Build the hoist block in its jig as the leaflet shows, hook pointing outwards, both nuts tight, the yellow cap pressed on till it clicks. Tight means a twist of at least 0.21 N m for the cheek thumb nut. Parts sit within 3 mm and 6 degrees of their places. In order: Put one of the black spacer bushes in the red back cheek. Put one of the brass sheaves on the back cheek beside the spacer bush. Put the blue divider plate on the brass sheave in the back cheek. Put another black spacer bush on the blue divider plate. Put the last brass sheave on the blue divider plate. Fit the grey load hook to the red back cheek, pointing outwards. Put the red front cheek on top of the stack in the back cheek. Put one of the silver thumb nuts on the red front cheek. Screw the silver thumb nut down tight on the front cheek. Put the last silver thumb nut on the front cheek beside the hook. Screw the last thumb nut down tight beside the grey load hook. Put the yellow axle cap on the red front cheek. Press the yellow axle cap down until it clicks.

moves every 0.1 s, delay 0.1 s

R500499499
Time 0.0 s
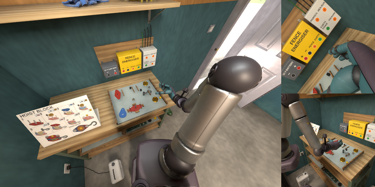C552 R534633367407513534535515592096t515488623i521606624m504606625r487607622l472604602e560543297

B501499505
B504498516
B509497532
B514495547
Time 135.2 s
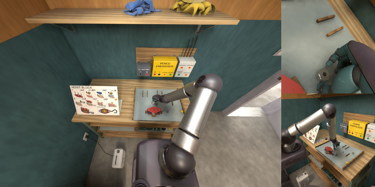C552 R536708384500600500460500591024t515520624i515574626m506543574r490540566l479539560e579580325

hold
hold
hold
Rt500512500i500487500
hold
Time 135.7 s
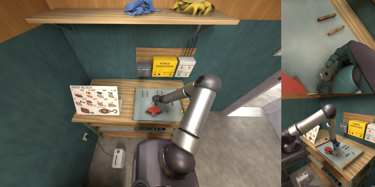C552 R536709384500600500460500592024t515520624i515573626m506543574r490540566l479539560e579581326

Rt500512500i501490500
Rt500500499i501496499
Rt500506498i501490497m500500499r500500499l500500499
Rt501513496i502483495m500500497r500500497l500500497
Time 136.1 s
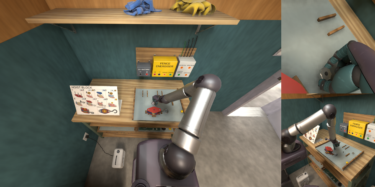C552 R536709384500600500460500592012t515527625i515565626m506543574r490540566l479539560e579581326

Rt502519495i503482494l501500497
Rm500500497r500500497
R500492499500499500500t502520494i503483494m500500497r500500497l501501497
R500479498499496500500i502482494m500500497r500500497
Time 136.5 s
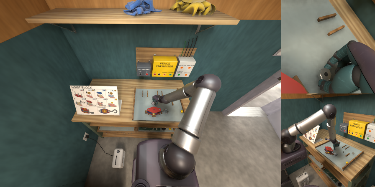C552 R536709384500600500460500592011t515527625i516563626m506544570r490540563l479539557e579581326

R497468496497486498500t502519495m500500497r500500497
R493464491495470496500t502518495m500500497r500500497l500500498
R490467488493456494500
R490473485492447492500m500500497r500501497l500500498e520503488
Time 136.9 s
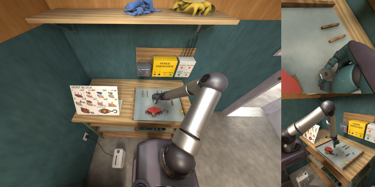C552 R535700382503600497443504582011t515528624i515563626m506544567r490540559l479540553e580576322

R489479484493443492500e515510496
R488483483495442492500
R487486482497441493500m500501498r499501499l500501499
R488488481499441494500
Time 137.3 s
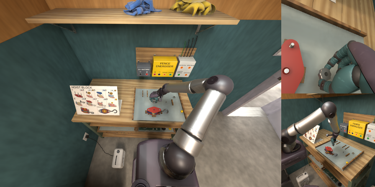C552 R531693377515599496407516532011t516528624i515563626m507544564r490541557l479540552e585577319

R489490481499441496500
R489492481500442497500r500502499l500501499
R489493481499442499500
R489494482499441501500
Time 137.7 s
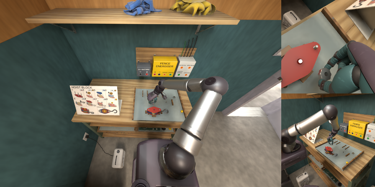C552 R528690372520598508407521469011t516528624i515563626m507545563r490543556l478542551e585582322

R490494482498441502500
R490495483496441503500
R491496483494442503500
R490497484492442503500
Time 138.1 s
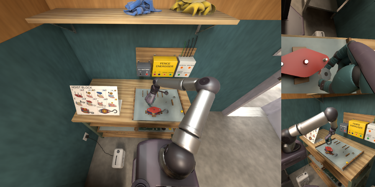C552 R524689367510598515446518418011t516528624i515563626m507545563r490543556l478542550e581586327

R490497484491442502500
R489498485489443500500e466514521
R490501486490448499500
R492505489491458498500
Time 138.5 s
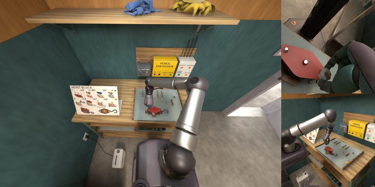C552 R521688362500600508507508401011t516528624i515563626m507545563r490543556l478542550e573590333

R495507492494472498500
R498505495496485499500
hold
hold
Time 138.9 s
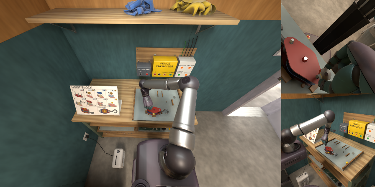C552 R519690359500600501537501407011t516528624i515563626m507545563r490543556l478542550e565593337

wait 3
R502500499499500501500
R502501499
R502504499
R501505499
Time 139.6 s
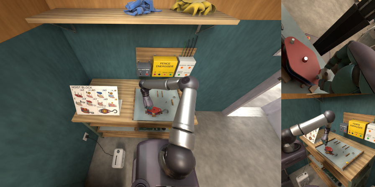C552 R519690359499600499538500408011t516528624i515563626m507545563r490543556l478542550e565594337

R501506499
R501506499
R501506499
R500507499
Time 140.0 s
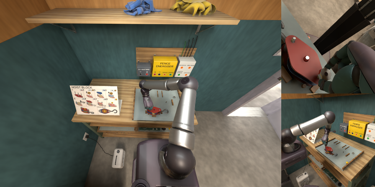C552 R519692359499600499538500408011t516528624i515563626m507545563r490543556l478542550e565595338

R500507499
R501507499
R501504499
hold
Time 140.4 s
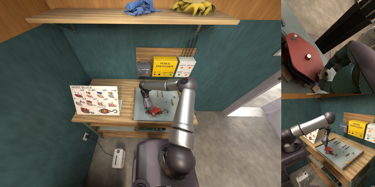C552 R519695359499600499538499408011t516528624i515563626m507545563r490543556l478542550e564597338

hold
R501500499500523500500
R500499499501546500500t501516496i503484495e529505491
R500499499501565500500t501515496i503485495
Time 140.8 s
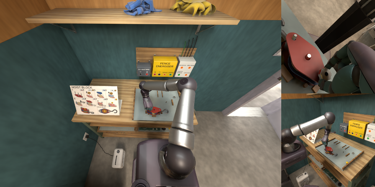C552 R519695359499600499534500406011t515528624i515563626m507545563r490543556l478542550e565597338

R500499499500572501500t501514496
R501500499500574501500i502486495
R501499499500574501500i501487496
R501499500499575500500t503514496
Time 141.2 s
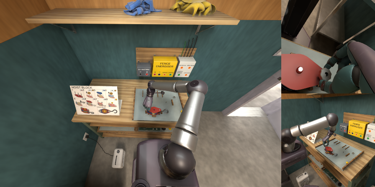C552 R519695359499600501462501407012t514527624i516563626m507545563r490543556l478542550e578597332

R502499500499575501500t504513497
R502500500499575501500
R502500500500571501500
R503500500500557501500
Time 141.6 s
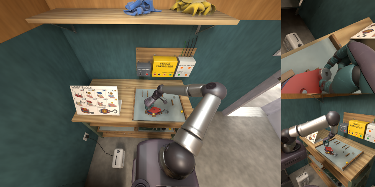C552 R519696359500600501406500465012t514528624i515563626m507545563r490543556l478542550e591590321

R503499499500541501500
R503500499500529500500
R502500499500523500500
R502500499500521500500
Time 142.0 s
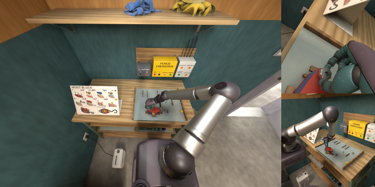C552 R519695359500600500402500518011t515528624i515564626m507545563r490543556l478542550e594582315

R502500499500520500500
R502500499501519500500
R502500499501519500500
R502500498501518500500
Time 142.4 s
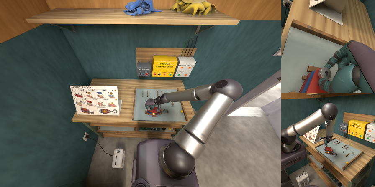C552 R519696360499600500408499540011t516529624i515564626m507545563r490543556l478542550e592578315

R502500498500518500500
R502500499500517499500
R502500499500519499500
R502500499500528500500
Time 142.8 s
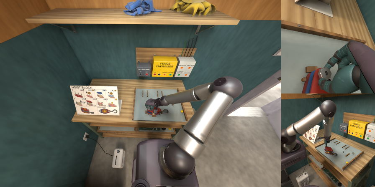C552 R519696360499600501418499557011t516529624i515565626m507545563r490543556l478542550e589575315

R502500498500538500500
R502500498500546500500
R502500498500550499500
R501500497500552499500e451490518
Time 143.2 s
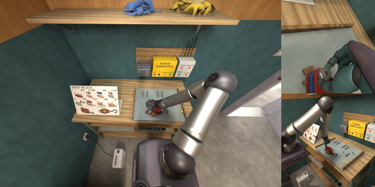C552 R519696360499600500444499583011t516529624i515564626m507545563r490543556l478542550e579569318

R501500497500551499500
R500499499500495500500
hold
R502499499
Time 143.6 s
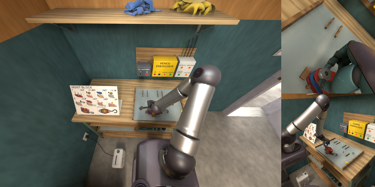C552 R519695360499600500488499599011t515528624i515564626m507545563r490543556l478542550e567566322

hold
hold
R500500498500516500500t498512497
R500500496500535500500e471500514
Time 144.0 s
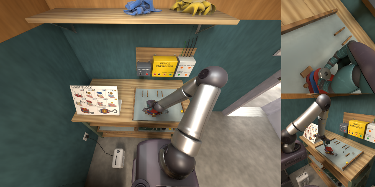C552 R519695360499600500466499594011t518528624i515564626m507545563r490543556l478542550e572566320

R500500496500549500500e459501519
R500500496500555499500e457505520
R500500496500557499500e458508520
R500500496499558499500e462512519
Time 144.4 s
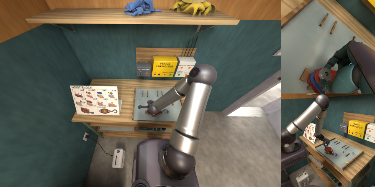C552 R519696360498600501510499600011t514528624i515564626m507545563r490543556l478542550e562567324

R500500496499558499500e468515518
R500500496499558500500t503512497
R500500497499559500500
R499500497499561500500
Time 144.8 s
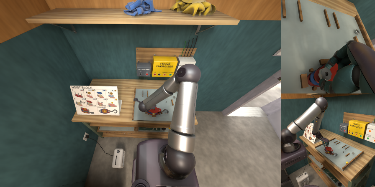C552 R519696359499600501568499574011t515528624i515564626m507545563r490543556l478542550e551571330

R499500497499564500500
R499500498499565500500
R499500498499555500500
R499500498499542500500
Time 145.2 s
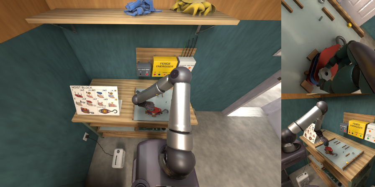C552 R519696359500600501599500513011t516528624i515564626m507545563r490543556l478542550e547578334

R499499498499531501500
R499499498500527501500
R500499499500525501500
R500500499500525500500
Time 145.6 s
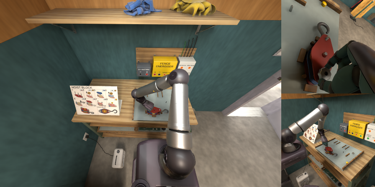C552 R519696359500600500595500470011t516528624i515564626m507545563r490543556l478542550e547582336

R500500499500524500500
R500500499500524500500
R500499499500524501500
R500499499500525501500t499512497
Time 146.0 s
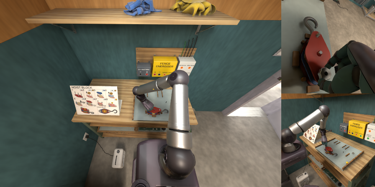C552 R519696359501600500583500445011t517528624i515564626m507545563r490543556l478542550e548585337

R500499499500525501500
R500500499500527500500
R500500499500540500500
R501500499500551500500
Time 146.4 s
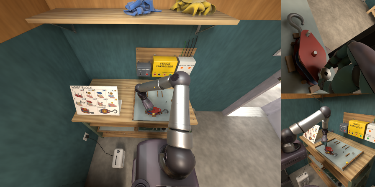C552 R519696359500600500565500424011t516528624i515564626m507545563r490543556l478542550e551587338

R501500499500544501500
hold
hold
R500500499500503500500
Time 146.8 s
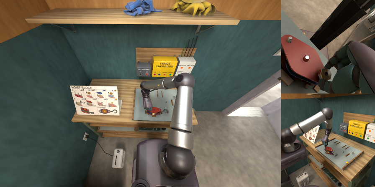C552 R519696359500600500524500403011t515528624i515563626m507545563r490543556l478542550e558589337

R500499499500499500500
hold
hold
hold
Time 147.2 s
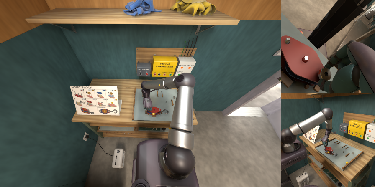C552 R519696359500600500522500402011t515528625i515563626m507545563r490543556l478542550e558589337

hold
R500500499500499500500t500509498i501491498
R500500499500498500500t500503499i500497499
R500500499500497500500t500499500i500501500
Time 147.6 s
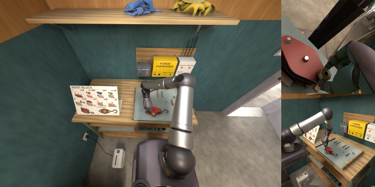C552 R519696359500600500523500403012t515528625i515564626m507545563r490543556l478542550e558589337

R500500499500493500500t500497500i500503500
R500499499500478500500t500495500i500506500m500500501
R501499499501459500500t500490500i500511499m500500502r500499502l500499501
R500499499501444500500t500494500i500508500m500498507r500498506l501498505
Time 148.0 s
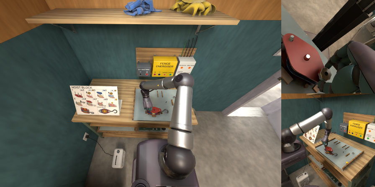C552 R519696359500600500536500407018t515523625i515568626m507545563r490543556l478542550e557589338

R501499499500435500500t500497500i500504500m500498508r500498504l500498504
R500499499500431499500t500501500m500499507r500498506l501499506
R500499499500430499500m500501505r500499505
R500499499500430499500l501500504
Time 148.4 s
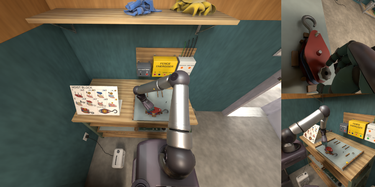C552 R519696359500600500588500453025t515519625i515575626m507543572r490540562l478539556e550585337

R500499498500430500500l500500502
R500499497500429500500r500500501
R500499497500429500500r500500501
R501499497501430500500
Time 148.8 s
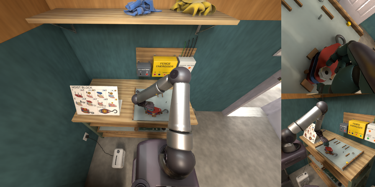C552 R519696359500600500595500530025t515519625i515575626m507544574r490540565l478539559e547577334

R501499497501431500500e520477483
R502499498500431500500
R502499498500432500500
R503500499500433500500e544488480
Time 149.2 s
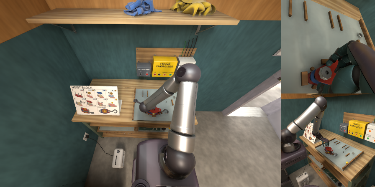C552 R519696359500600500547500588025t515519625i515575626m507544574r490540566l478539559e552569329

R503500499500435501500
R503499500500438501500
R503499500501439501500
R503499500501440501500
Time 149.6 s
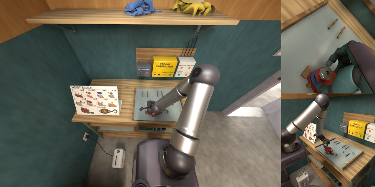C552 R519696359500600499476501597025t515519625i515575626m507544574r490540566l478539559e565566322

R504499501501441500500
R504499502501440500500
R504499502500439500500e557544487
R503499502500436501500e548551494
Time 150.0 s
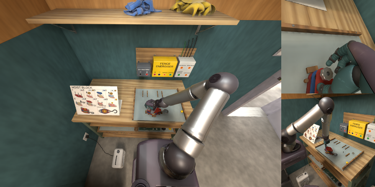C552 R519696359501600500420501560025t515519625i515575626m507544574r490540566l478539559e583571317

R502499502500434501500
R501498502500432501500
R500498502500430501500
R499499501500430501500
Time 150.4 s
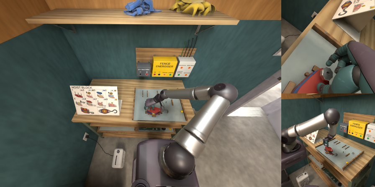C552 R519696359501600501400501490025t515519625i515575626m507544574r490540566l478539559e595587317

R499499501499430500500
R499499501499430500500
R499499500499433500500
R498499500499452500500
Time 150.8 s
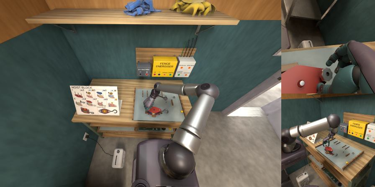C552 R519696359500600501437501422025t515519625i515575626m507544574r490540566l478539559e587597327

R498499500499473500500
hold
hold
hold
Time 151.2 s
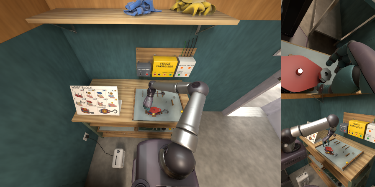C552 R519696359500600500466500406025t515519625i515575626m507544574r490540566l478539559e579599333

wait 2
R500500499500499500500t500506500i500493500
R500500499500498500500t499512500i500487500
R500500499500499500500t499512500i500486500
R500499499501501500500t500505500i500492500
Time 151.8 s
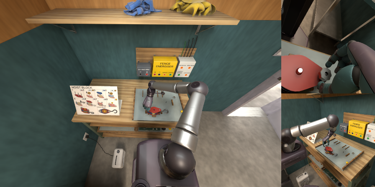C552 R519696359500600500467500406017t515525625i515569626m507544574r490540566l478539559e578600333

R500499499501503500500t500503499i500495499
R500500499500507500500t501508498i502492497m500500499r500500498l501500499
R501500499500523500500t501512496i502488495m500500497r500500497l501500497
R501499500500543500500t501513496i502488496
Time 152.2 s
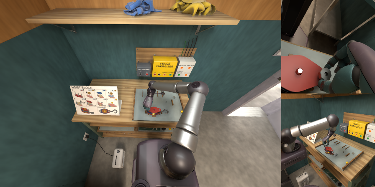C552 R519696359500600500464500407012t515527625i515564626m507544574r490540566l479539559e579599333

R502498500500559500500m500500497r500500497
R502498499500567500500m500500497r500500497l500500498e542484465
R502499499500569501500m500500497l500500498
R502498499500570501500t503511497m500500497r500500497l500501498
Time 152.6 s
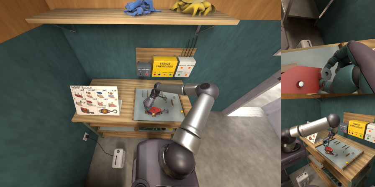C552 R519696359501600500421501439011t513528624i515564626m507544570r490540562l479540556e588596326

R502498499501567501500
R502499499501563501500t504511497m500500497r500501497l500501498
R502499499501557500500
R502499499500553500500m500500497r500501498l500501498
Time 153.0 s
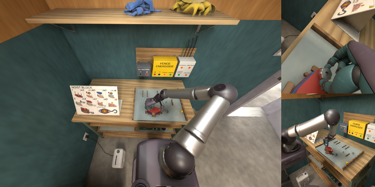C552 R519696359500600500400500509011t514528624i515564626m507544567r490540559l479541554e595586316

R502499499500549500500
R502499499500548500500
R502499498501547500500m500501499r499501499l500500499
R501499498501548500500e449473514
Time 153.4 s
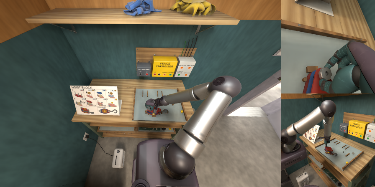C552 R519696359500600499421500561011t514528624i515564626m507544564r490541557l478542552e586574316

R501499497501548499500
R501499497500549499500r500502499e446485517
R501499497500550499500
R501499497500552499500
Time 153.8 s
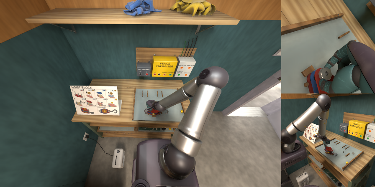C552 R519696359499600500463500593012t515528624i515564626m507545563r490542556l478541551e570566320

R500499496500553498500e449499516
R499499496500553498500
R499499496499554499500
R499499496499554499500
